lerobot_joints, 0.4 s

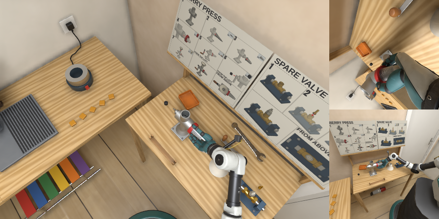R joints 24 23 89 -124 67 -57, 602 -153 983, 66 75 0, 19 -16 -97, 53, tips 15 15 124, 22 82 125, 4 84 125, -13 80 122, -28 82 109. Torso joints 348. Base. Camera 183 -70 1968, 45 6 -89, 12 -99 0
{"j1.pos": 23.9, "j2.pos": 22.6, "j3.pos": 89.3, "j4.pos": -124.4, "j5.pos": 67.3, "j6.pos": -56.7, "grip.pos": 55, "thumb_x.pos": 15.3, "thumb_y.pos": 15.0, "thumb_z.pos": 124.2, "index_x.pos": 21.6, "index_y.pos": 81.9, "index_z.pos": 125.1, "middle_x.pos": 4.0, "middle_y.pos": 83.5, "middle_z.pos": 125.0, "ring_x.pos": -12.8, "ring_y.pos": 79.7, "ring_z.pos": 121.8, "little_x.pos": -27.6, "little_y.pos": 81.8, "little_z.pos": 109.5, "t1.pos": 348.0, "forward.pos": 0.0, "left.pos": 0.0, "turn_left.pos": 0.0}

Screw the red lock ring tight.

{"j1.pos": 35.0, "j2.pos": 21.7, "j3.pos": 65.2, "j4.pos": -101.5, "j5.pos": 86.8, "j6.pos": -35.9, "grip.pos": 39, "thumb_x.pos": 15.5, "thumb_y.pos": 33.0, "thumb_z.pos": 121.5, "index_x.pos": 20.2, "index_y.pos": 70.2, "index_z.pos": 124.1, "middle_x.pos": 3.8, "middle_y.pos": 74.6, "middle_z.pos": 124.2, "ring_x.pos": -12.8, "ring_y.pos": 74.7, "ring_z.pos": 121.8, "little_x.pos": -27.6, "little_y.pos": 76.8, "little_z.pos": 109.5, "t1.pos": 347.9, "forward.pos": 0.0, "left.pos": 0.0, "turn_left.pos": 0.0}
